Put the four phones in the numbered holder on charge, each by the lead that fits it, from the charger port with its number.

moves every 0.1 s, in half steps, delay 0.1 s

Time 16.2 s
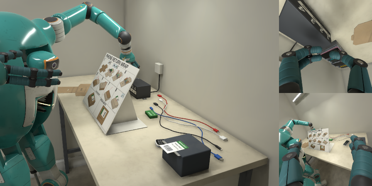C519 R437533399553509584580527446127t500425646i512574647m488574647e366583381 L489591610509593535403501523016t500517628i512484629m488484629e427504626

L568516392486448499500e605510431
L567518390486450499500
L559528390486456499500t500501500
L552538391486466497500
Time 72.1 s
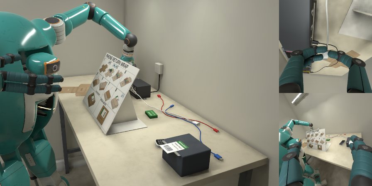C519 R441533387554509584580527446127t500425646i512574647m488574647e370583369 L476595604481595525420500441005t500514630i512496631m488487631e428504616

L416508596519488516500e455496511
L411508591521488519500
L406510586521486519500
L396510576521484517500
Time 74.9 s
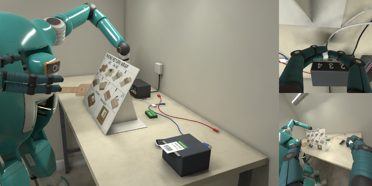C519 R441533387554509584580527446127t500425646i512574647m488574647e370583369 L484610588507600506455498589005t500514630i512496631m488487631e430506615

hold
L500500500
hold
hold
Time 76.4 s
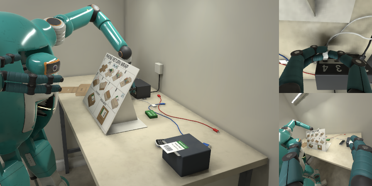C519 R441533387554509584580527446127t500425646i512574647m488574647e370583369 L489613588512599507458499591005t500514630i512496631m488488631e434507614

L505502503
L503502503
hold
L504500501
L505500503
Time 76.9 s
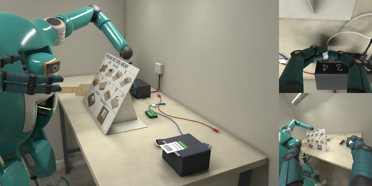C519 R441533387554509584580527446127t500425646i512574647m488574647e370583369 L490614588512599507458498591005t500514630i512496631m488488631e435508614

hold
hold
hold
L502500500
L498500500
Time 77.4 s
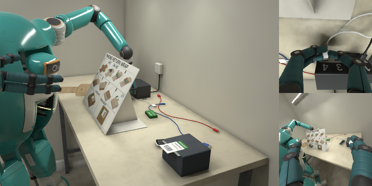C519 R441533387554509584580527446127t500425646i512574647m488574647e370583369 L490614588511599507458498591005t500514630i512496631m488488631e435508614

L496500499
hold
L498498498
L500498500
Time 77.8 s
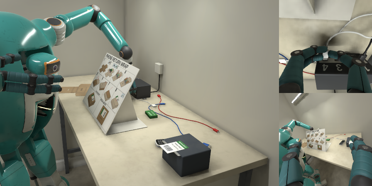C519 R441533387554509584580527446127t500425646i512574647m488574647e370583369 L489613588512599507458498591005t500514631i512496631m488488631e435508614

L504498501
L503500503
L504500501
L503500503
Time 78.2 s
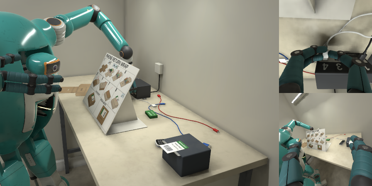C519 R441533387554509584580527446127t500425646i512574647m488574647e370583369 L490613588512599507458499591005t500514631i512496631m488488631e435508614

hold
L504502501
hold
hold
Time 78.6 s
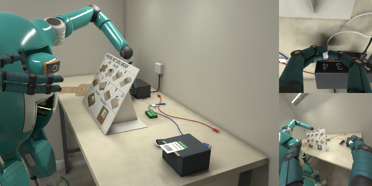C519 R441533387554509584580527446127t500425646i512574647m488574647e370583369 L490613588511599507458498591005t500514631i512496631m488488631e435508614

hold
L503500503506500501500
L505500503511500504500
L507500504509500504500
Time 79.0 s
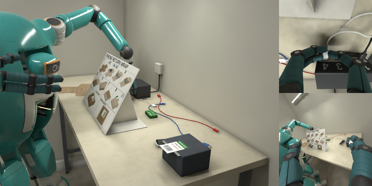C519 R441533387554509584580527446127t500425646i512574647m488574647e370583369 L490613588511599509458497591005t500514631i512496631m488488631e435508614

hold
L507500504488500497500
L507500504477500493500
L505498503484500497500
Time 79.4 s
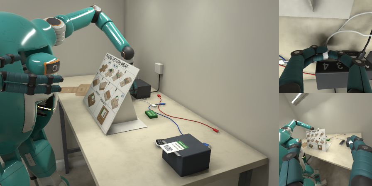C519 R441533387554509584580527446127t500425646i512574647m488574647e370583369 L490613589509599509458496591004t500514630i512499630m488487632e436508613

L503498503499500504500t500496498i500503499m500504498
L506498499505500505500
L509498498505500503500i500500499m500502500
L504500501t500496498
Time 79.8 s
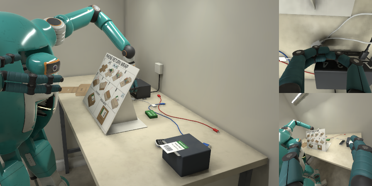C519 R441533387554509584580527446127t500425646i512574647m488574647e370583369 L492613589509599504458500591000t500508627i512501628m488495628e436508614

Li500501499
L500500500t500497499
L498500498t500500499i500499500m500499500
L493500496t500507502i500490502m500492502
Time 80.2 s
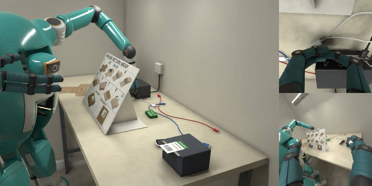C519 R441533387554509584580527446127t500425646i512574647m488574647e370583369 L492613589509599506458498591000t500507627i512499628m488496628e436508613

L487496495t500513502i500483502m500488502
L481494492t500513503i500483502m500486502
L480488490t500508501
L480484490
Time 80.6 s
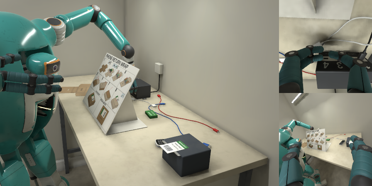C519 R441533387554509584580527446127t500425646i512574647m488574647e370583369 L490612588509599506458498591015t500518629i512485630m488485630e435508614

L483482492m500498500
L487482495
L493488496
hold
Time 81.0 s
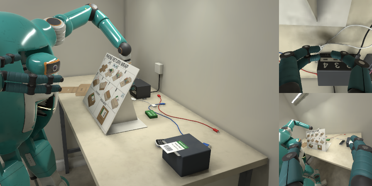C519 R441533387554509584580527446127t500425646i512574647m488574647e370583369 L486608586509599506458498591024t500521629i512480631m488480631e431506615

hold
L514514491498502502500t500501500i500499500m500499500
L527528481497506503500t500510500i500491500m500491500
L531534478497508503500t500510501i500490500m500490500
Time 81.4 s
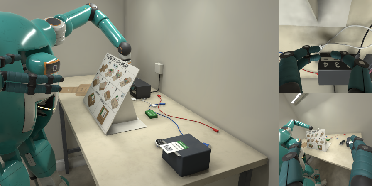C519 R441533387554509584580527446127t500425646i512574647m488574647e370583369 L487609585508600505459499591024t500521630i512480631m488480631e432506615

L529530480498506502500t500508501
L517518487498504502500
Lt500501500
Lt500500499
